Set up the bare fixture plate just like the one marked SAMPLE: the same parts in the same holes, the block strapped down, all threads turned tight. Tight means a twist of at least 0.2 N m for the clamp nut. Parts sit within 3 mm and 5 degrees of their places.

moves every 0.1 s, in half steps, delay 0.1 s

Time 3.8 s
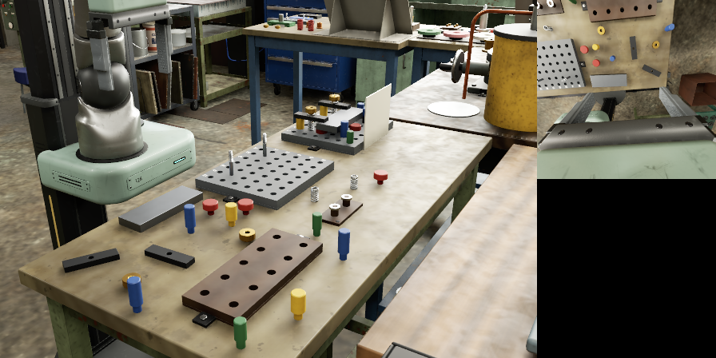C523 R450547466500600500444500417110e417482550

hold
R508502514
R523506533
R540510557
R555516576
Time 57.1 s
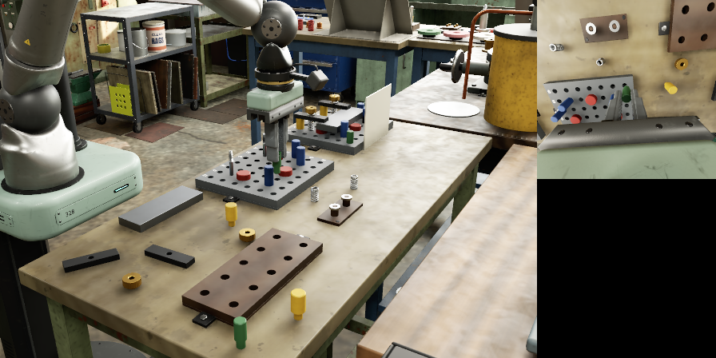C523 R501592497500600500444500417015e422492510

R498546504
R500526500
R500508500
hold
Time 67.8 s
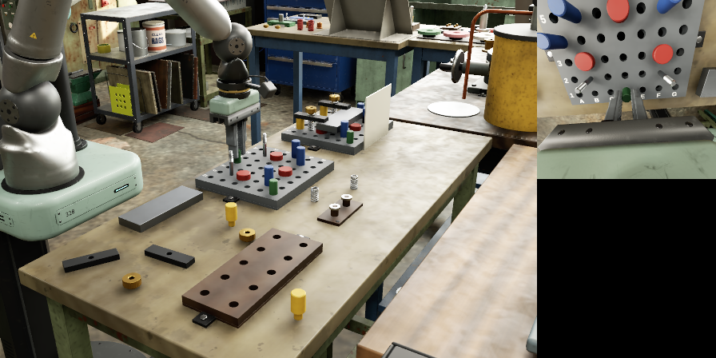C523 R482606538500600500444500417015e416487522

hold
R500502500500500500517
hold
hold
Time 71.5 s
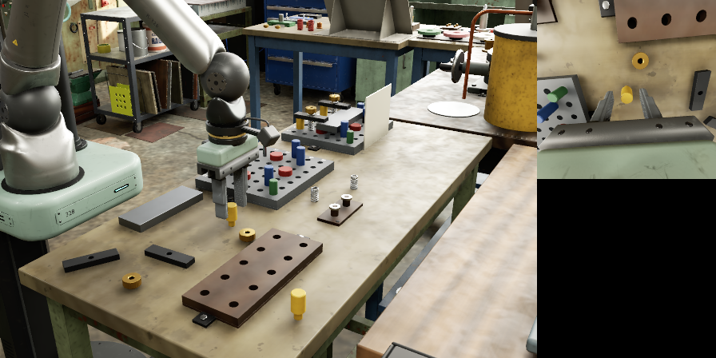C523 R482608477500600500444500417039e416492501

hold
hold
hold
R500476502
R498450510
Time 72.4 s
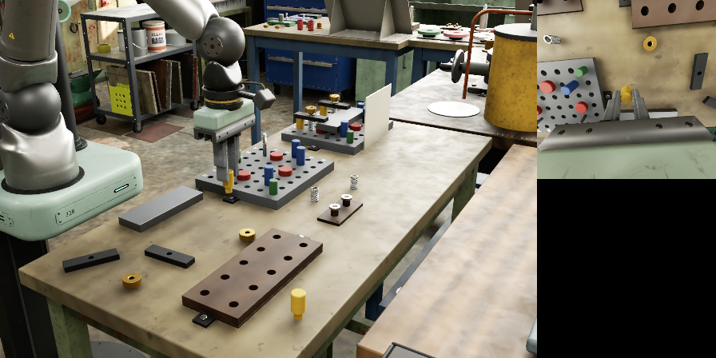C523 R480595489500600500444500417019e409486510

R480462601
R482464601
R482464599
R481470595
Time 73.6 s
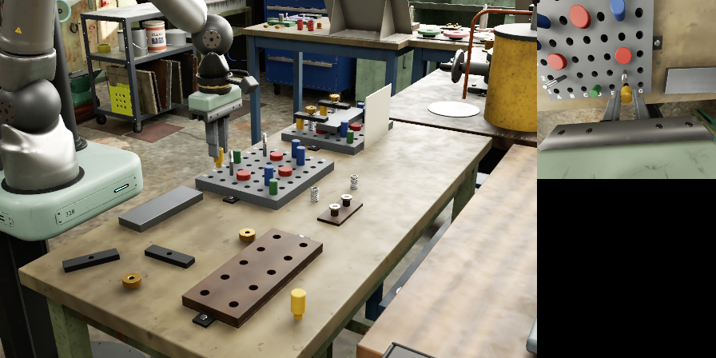C523 R473601526500600500444500417019e404483523

R500500500
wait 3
R500502498
R500506498
R500510500
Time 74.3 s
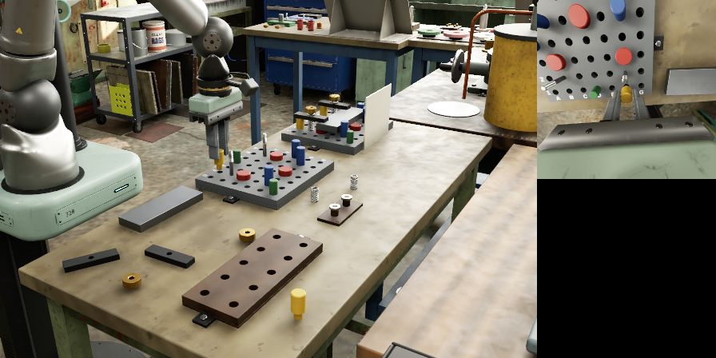C523 R473602526500600500444500417019e405483523

R500512500
R500518500e514506488
R500522500e515506485
R500514500
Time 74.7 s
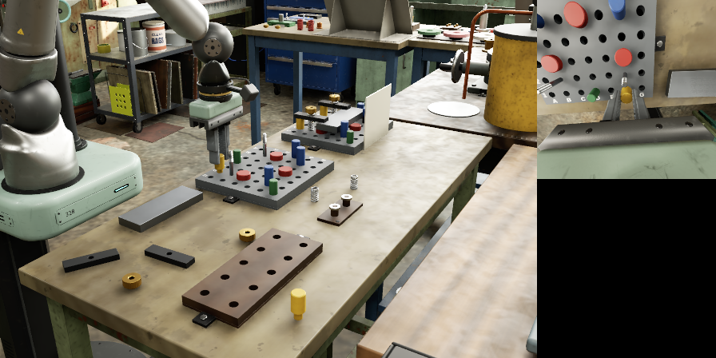C523 R473605526500600500444500417019e408484521

hold
hold
R500502500500500500517
hold
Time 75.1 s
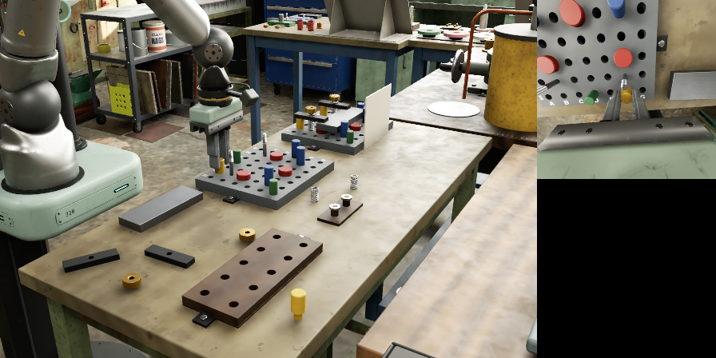C523 R473606526500600500444500417019e409484520

hold
hold
R500486500
R500460500
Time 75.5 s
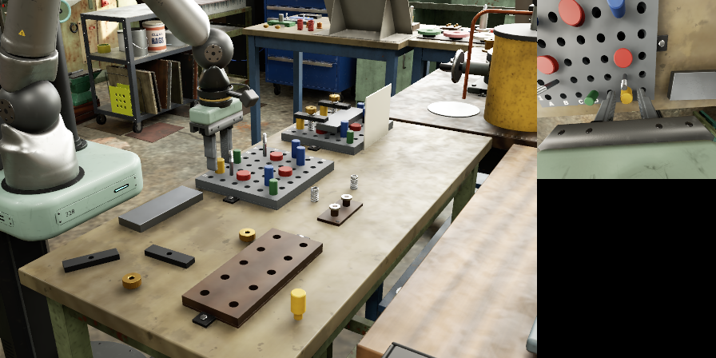C523 R473607526500600500444500417036e409484520

R504440488
R511430466
R522444437
R527476413
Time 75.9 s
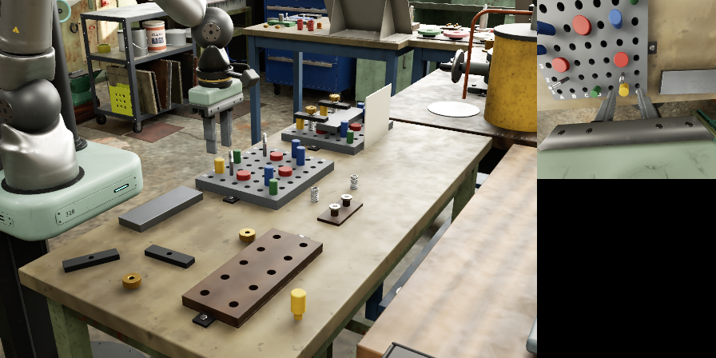C523 R474595522500600500444500417036e401482524

R532498399500500500508
R534504395
R534502395
R534502395
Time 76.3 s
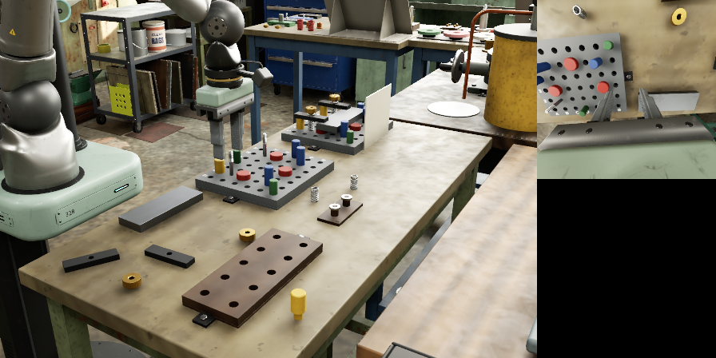C523 R480592501500600500445500417044e406484516

R532504395
R534504395
R534502397
R532502397498500500500
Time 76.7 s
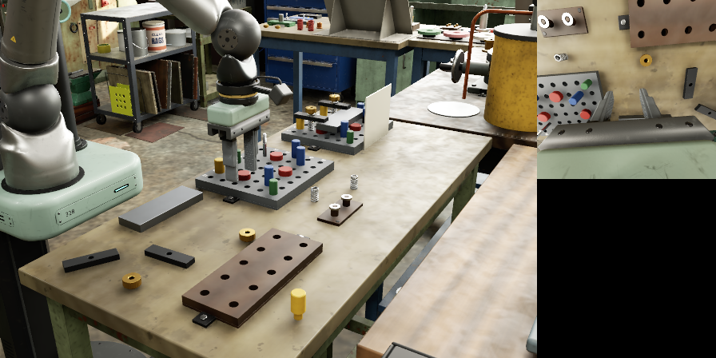C523 R487592477500600501444501417044e413490504

R534502395e530540439
R534504395
R532504395
R534502397
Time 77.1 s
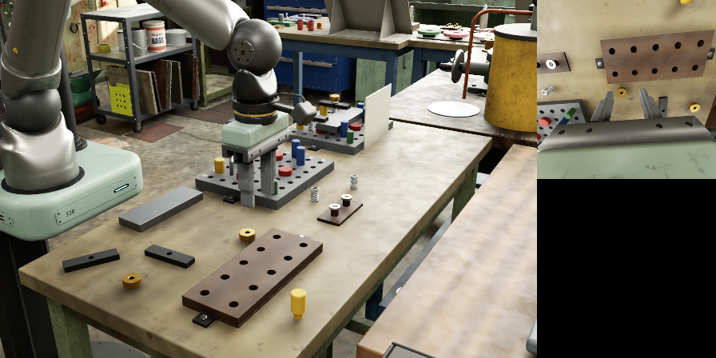C523 R494593454500600500444500417044e420499491

R534502397
R532504397
R532504397
R534506397
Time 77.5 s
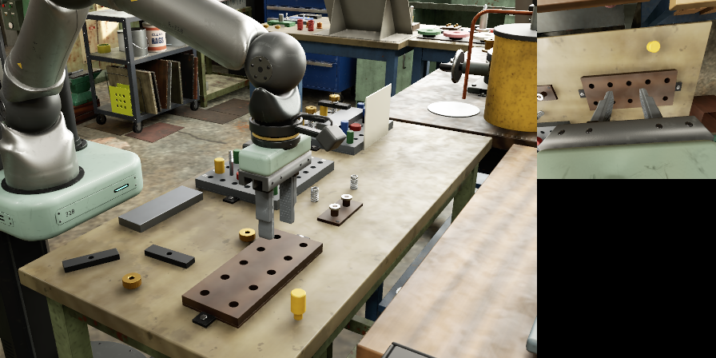C523 R501593431500600500445500417044e428512478

R529516417
R518532449
R509528478
R504514492
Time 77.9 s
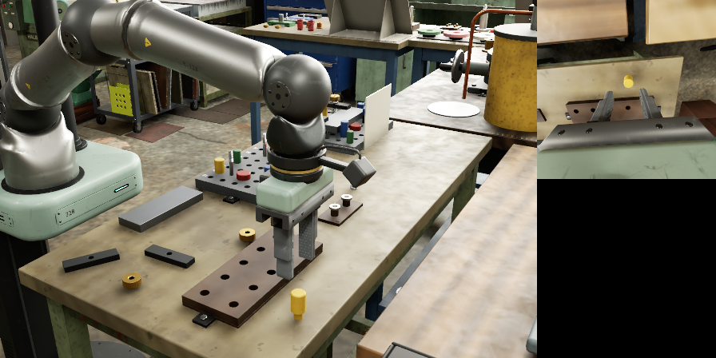C523 R506597413500600500444500417044e436531469

hold
hold
R500520500
R500540500
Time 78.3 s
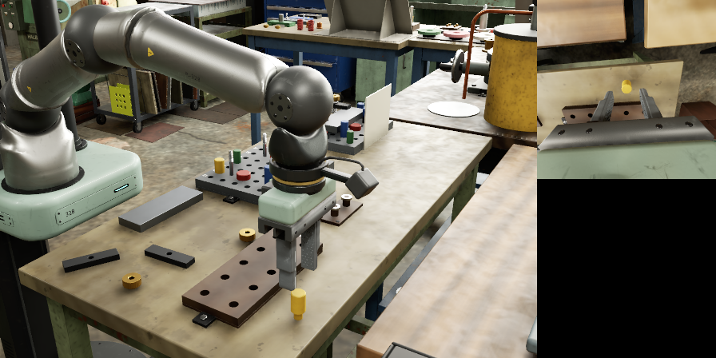C523 R507599412500600500445500417044e437532469

R500544500
R500534500
R500518500
hold
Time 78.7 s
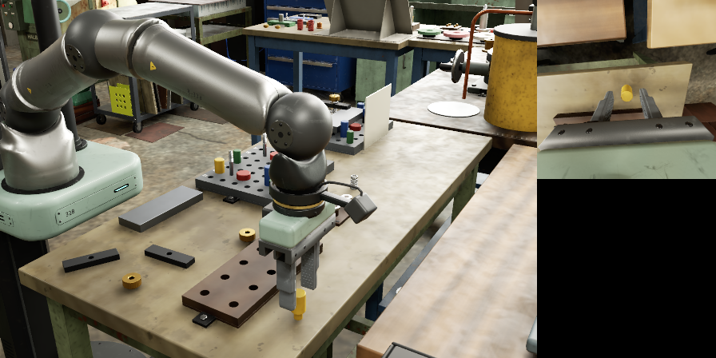C523 R507607412500600500444500417044e437534468

hold
R500500500500500500460
R500500500500500500460
R500500500500500500461
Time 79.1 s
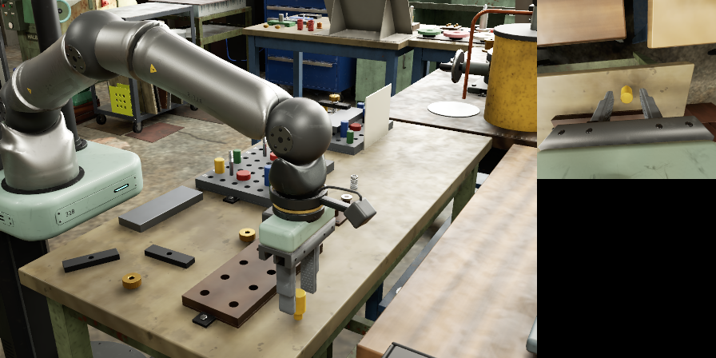C523 R507608412500600500444500417040e437534468

hold
hold
hold
R500474502
R498452510
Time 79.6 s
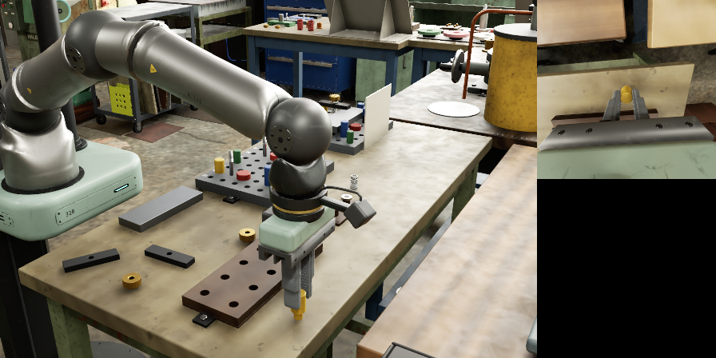C523 R507608412500600500444500417019e437534468

R494446544
R489458578
R486470599
R486484603
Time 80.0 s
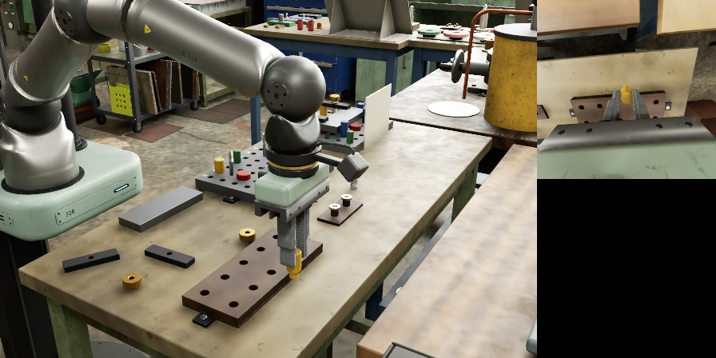C523 R505597424500600499444499417019e434522473

R486488605e470436545
R484488607
R484488607
R486488607
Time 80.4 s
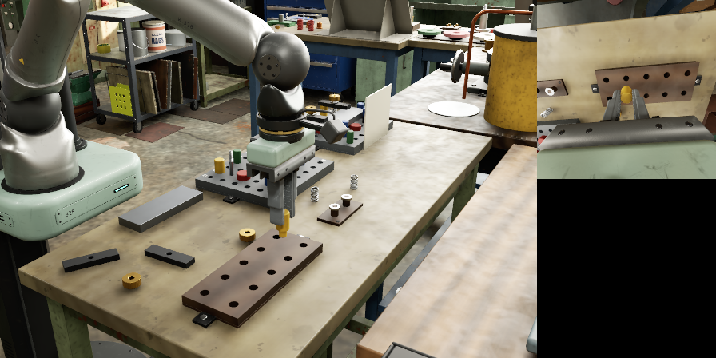C523 R502595447500600499444499417019e427507485

R486488607
R484488607
R484490607
R486488607
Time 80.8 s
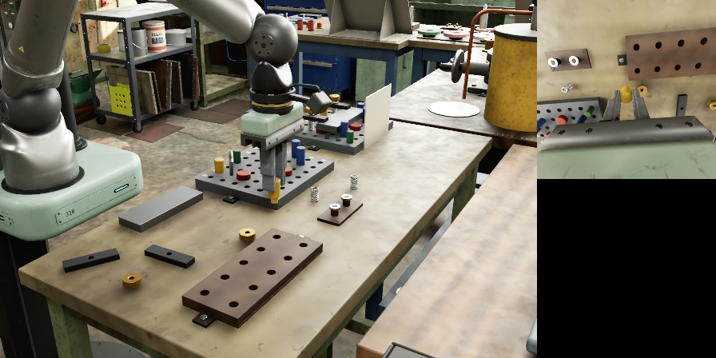C523 R500592471500600499444500417019e422497497

R486488607
R484488605
R484490605
R486490607
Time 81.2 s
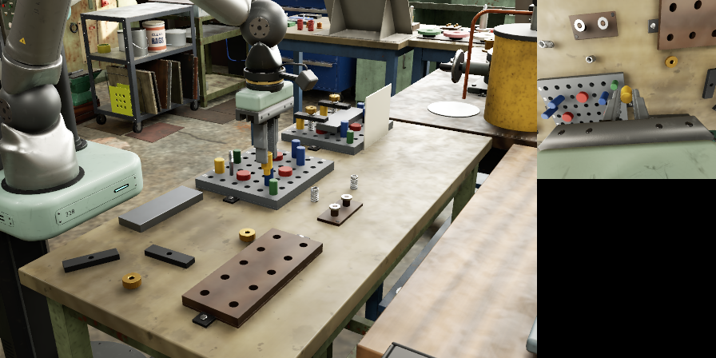C523 R497590495500600499444500417019e418490508

R486488607
R484488607
R484490605
R486490607
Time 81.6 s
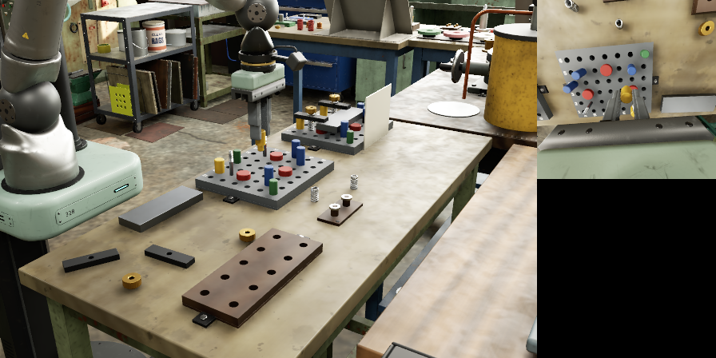C523 R494588519500600499444500417019e414487518

R486488607
R486490605
R485504593
R489522578
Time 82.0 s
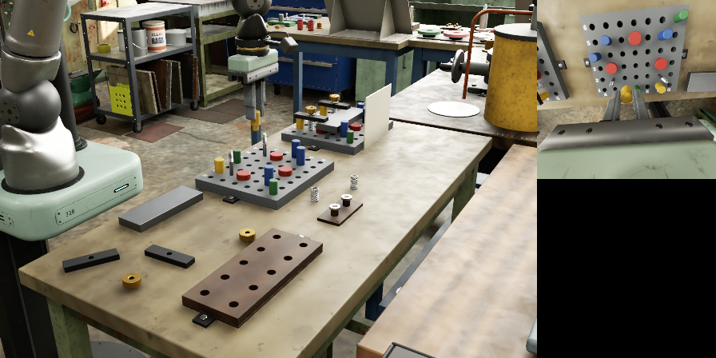C523 R491586542500600499444499417019e413485525

R494542548
R497558518e534514493
R498560502
R500550500
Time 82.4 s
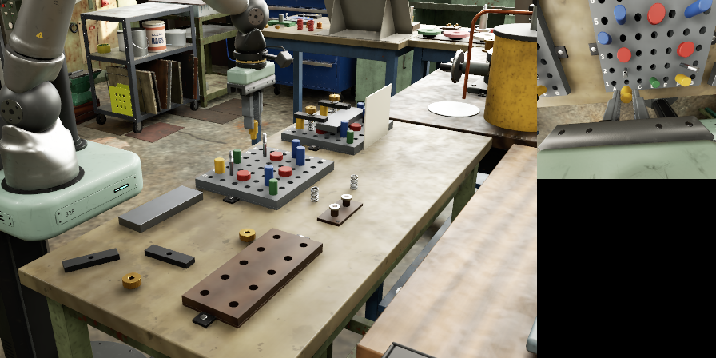C523 R490596551500600499444499417019e418487526

R500528500
hold
R500500500
hold
hold
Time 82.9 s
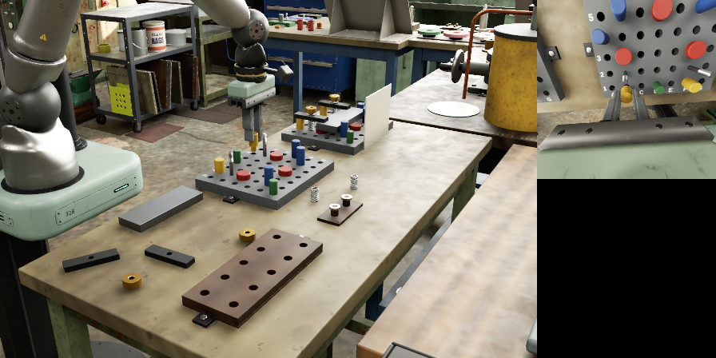C523 R490602551500600500444500417019e422489525

R500502500
R500506500
R500510500
R500512498
R500516498
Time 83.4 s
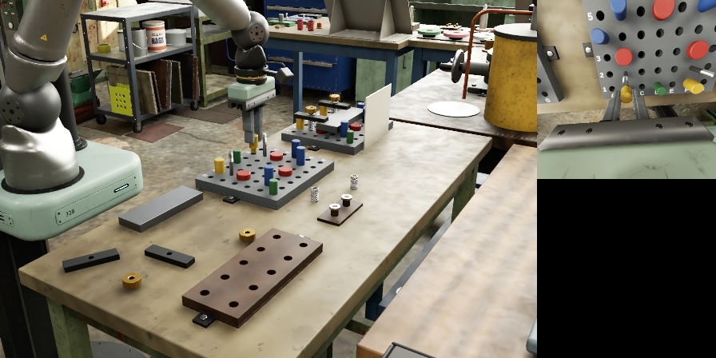C523 R490603551500600500444500417019e423489525

R500524500
R500516500
R500504500
hold
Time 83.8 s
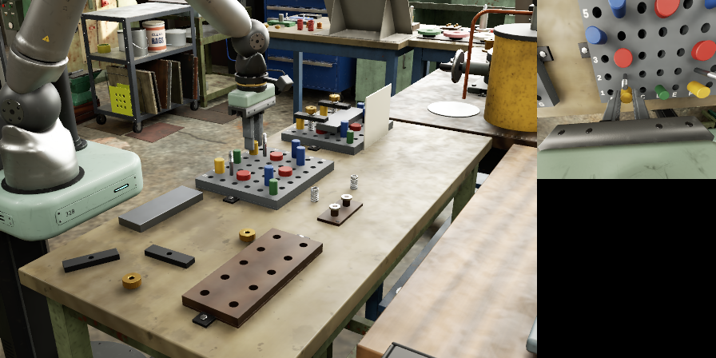C523 R490606551500600500444500417019e425490525

hold
R500502500500500500517
hold
hold
hold
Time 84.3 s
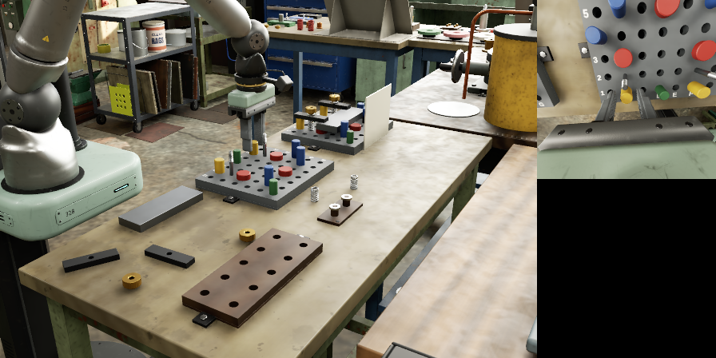C523 R490607551500600500444500417036e425490525

R500488500
R500468500
R504444494
R509428484
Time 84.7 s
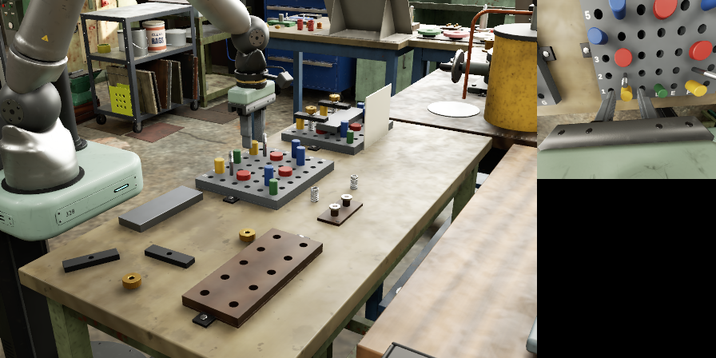C523 R490603551500600500444500417036e423489525

R523438463
R540474439
R551502420500502502503
R551510414
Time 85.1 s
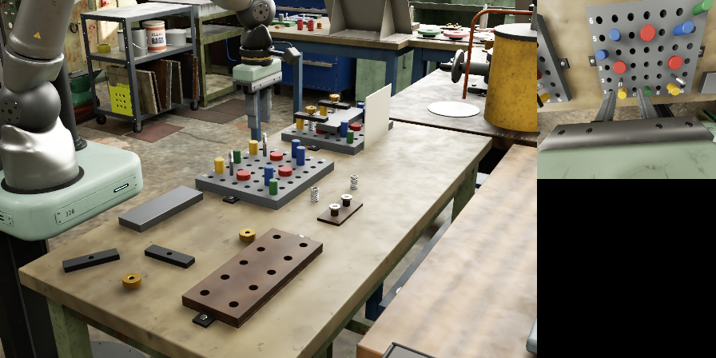C523 R495592542500600500444500417036e419488523

R551510416
R553512416
R553512416
R551512416500500498500
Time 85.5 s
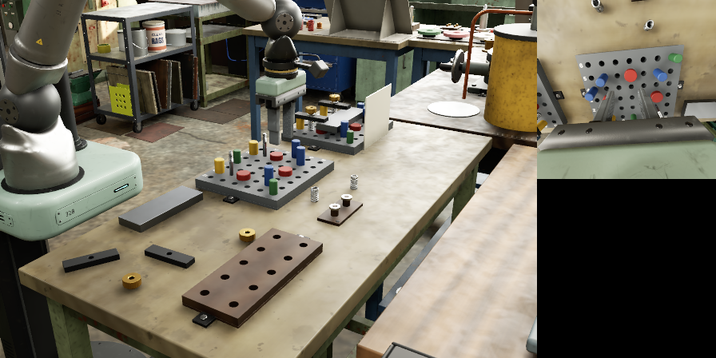C523 R506594523499600500444500417039e427493516

R549514418e534536457
R549518422
R538524439
R521532467
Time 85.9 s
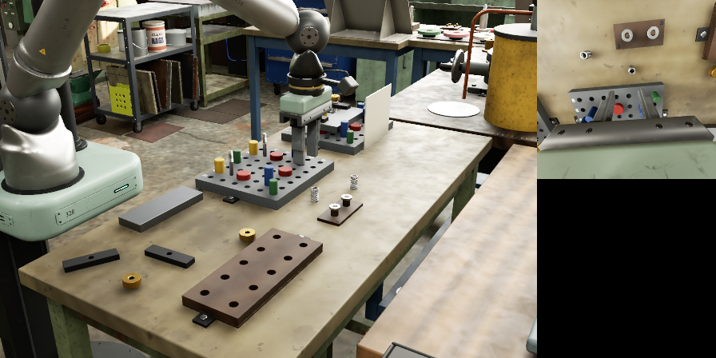C523 R517597505500600500444500417039e435501506

R509530486
hold
hold
hold
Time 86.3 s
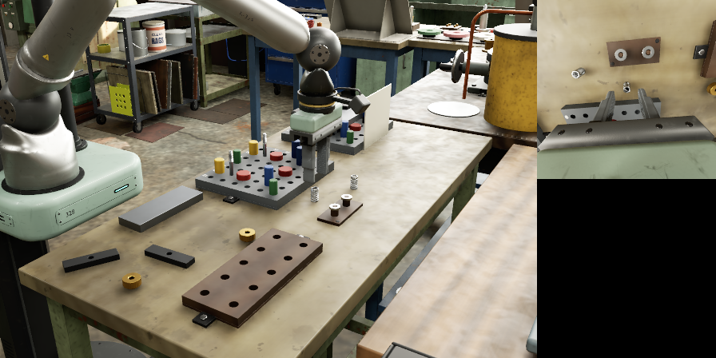C523 R520603500500600500444500417039e438505504

R500500500
R500510500
R498530500
R498540500
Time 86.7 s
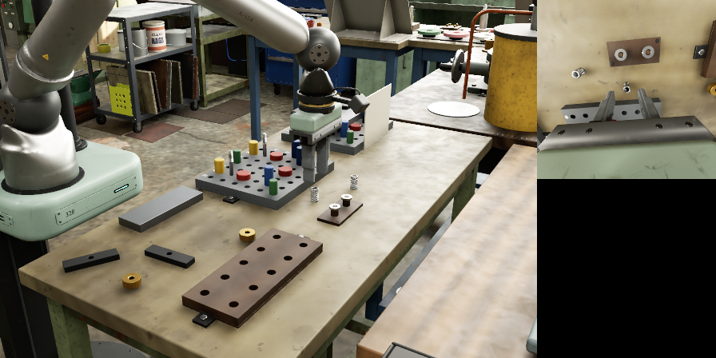C523 R520603500500600500444500417039e438505504

R498536500
R500524502
R500512500
R500502500
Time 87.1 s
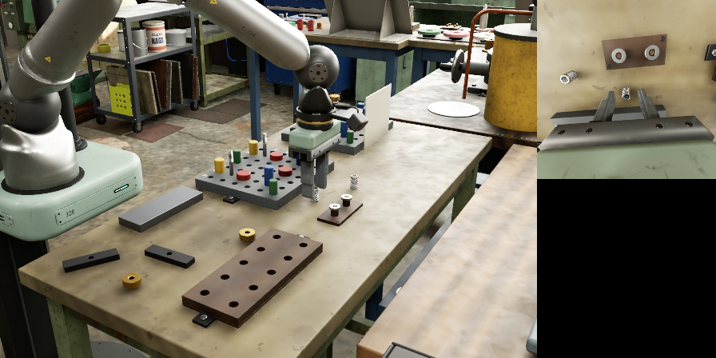C523 R519611500500600500444500417039e441507503

hold
R500500500500500500461
R500500500
hold
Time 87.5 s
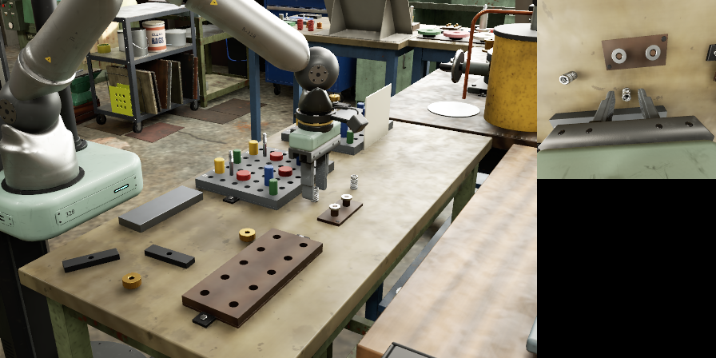C523 R519611500500600500444500417028e441507503

hold
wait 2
R500478500
R500452500
R498426502
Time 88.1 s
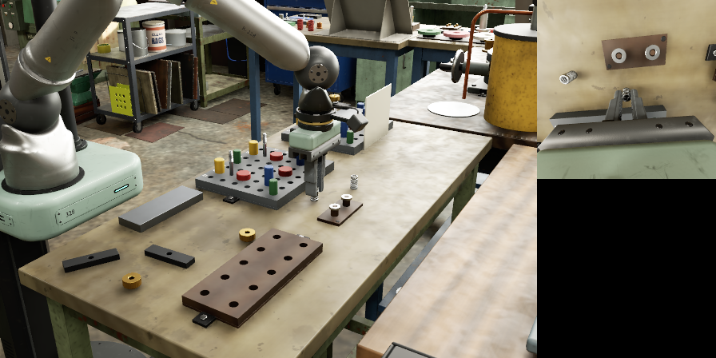C523 R519609500500600500444500417014e440507503

R490416504
R465428517
R435452532
R417472541
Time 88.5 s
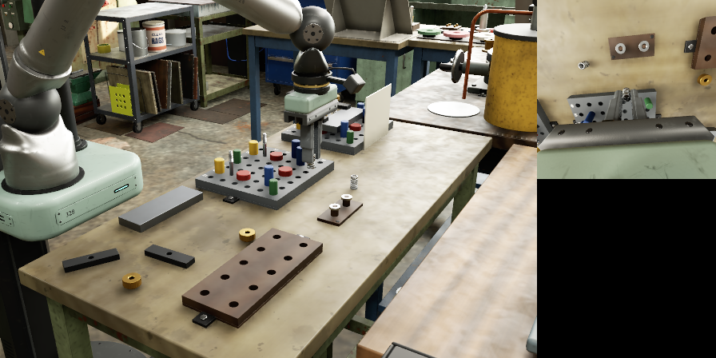C523 R516593502500600500444500417014e432499507

R414484545
R412490545
R412492545
R413494543
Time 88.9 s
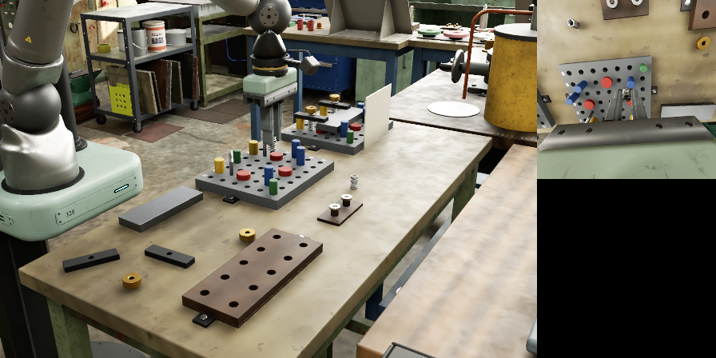C523 R497589512501600500444500417014e417488515

R419498541
R443514528
R469526515
R490520506
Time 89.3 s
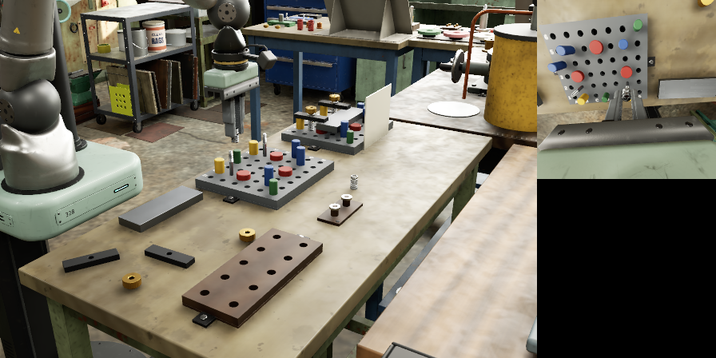C523 R481589521501600500444500417014e404483523

R498506502
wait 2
R500500500
hold
R500504500
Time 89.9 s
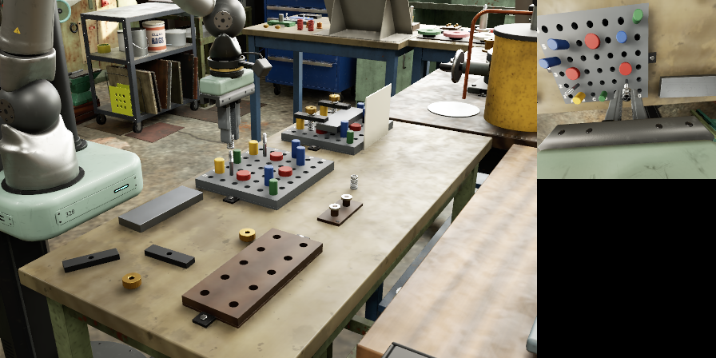C523 R479592522500600500444500417014e404483523

R500508500
R500508500
R500510500
R500520500
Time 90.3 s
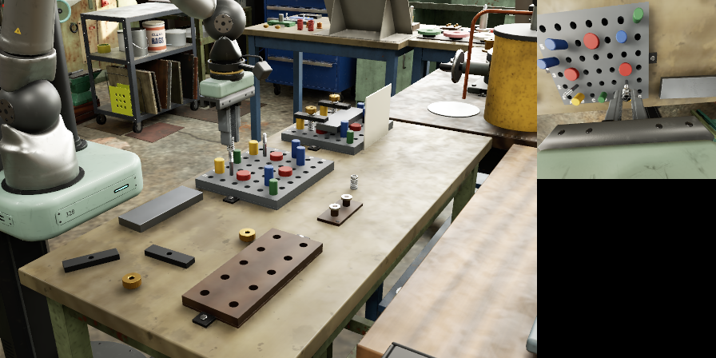C523 R479593522500600500444500417014e405483523

R500532500
R500542500
R500546500e529512479
R500540500
